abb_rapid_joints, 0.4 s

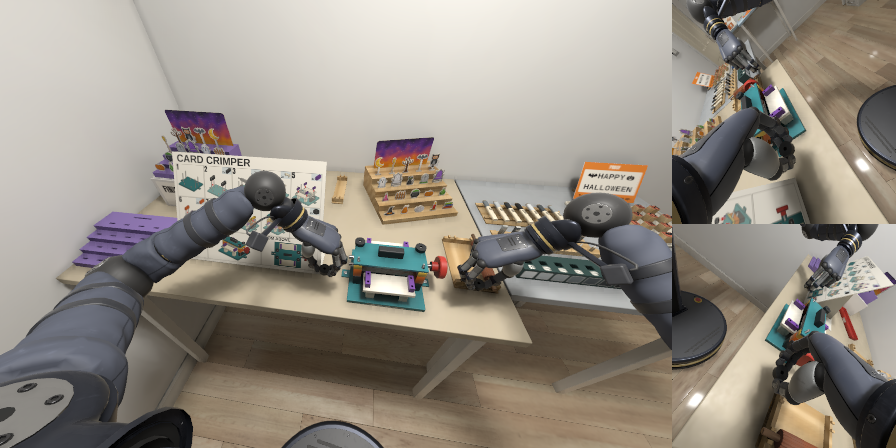R joints 52 49 -39 99 100 -92 -55, 482 -217 94, 1 0 -100, -11 99 0, 18, tips 15 30 124, 24 63 125, 6 62 125, -10 41 58, -22 41 53. L joints 52 48 -44 118 90 -80 -25, 432 126 96, 0 0 -100, -11 99 0, 17, tips 15 -31 124, 23 -62 125, 5 -63 124, -10 -41 58, -21 -40 52. Torso joints 653. Base. Camera 131 21 522, 72 18 -67, 25 -97 0
T_ROB_R: MoveAbsJ [52.3,49.4,-39.2,98.8,100.2,-92.0,-55.1], vmax, fine, tool0;
T_ROB_R: g_MoveTo 17.6;
T_ROB_R: Set_thumb [15.5,30.3,123.6];
T_ROB_R: Set_index [23.7,63.3,124.7];
T_ROB_R: Set_middle [6.4,62.5,124.6];
T_ROB_R: Set_ring [-9.8,40.9,58.0];
T_ROB_R: Set_little [-21.7,40.9,53.1];
T_ROB_L: MoveAbsJ [51.7,47.5,-44.4,117.7,89.8,-80.4,-25.3], vmax, fine, tool0;
T_ROB_L: g_MoveTo 17.1;
T_ROB_L: Set_thumb [15.0,-30.8,123.7];
T_ROB_L: Set_index [23.4,-62.5,125.0];
T_ROB_L: Set_middle [5.4,-63.5,124.2];
T_ROB_L: Set_ring [-9.6,-40.8,57.8];
T_ROB_L: Set_little [-21.4,-40.5,52.4];
Set_torso [653.2];
Set_base [0.0,0.0,0.0];

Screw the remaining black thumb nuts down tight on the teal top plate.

T_ROB_R: MoveAbsJ [66.9,38.2,-48.3,89.9,107.4,-103.6,-65.6], vmax, fine, tool0;
T_ROB_R: g_MoveTo 2.3;
T_ROB_R: Set_thumb [16.5,44.3,119.6];
T_ROB_R: Set_index [22.7,56.3,122.7];
T_ROB_R: Set_middle [6.3,56.5,122.6];
T_ROB_R: Set_ring [-9.8,41.9,56.0];
T_ROB_R: Set_little [-21.5,41.4,51.8];
T_ROB_L: MoveAbsJ [59.0,44.2,-46.1,123.7,75.5,-82.8,9.3], vmax, fine, tool0;
T_ROB_L: g_MoveTo 2.1;
T_ROB_L: Set_thumb [16.4,-45.3,118.7];
T_ROB_L: Set_index [22.5,-54.0,122.2];
T_ROB_L: Set_middle [5.4,-57.1,121.7];
T_ROB_L: Set_ring [-10.6,-41.8,55.8];
T_ROB_L: Set_little [-21.1,-40.6,52.2];
Set_base [0.2,0.0,0.0];
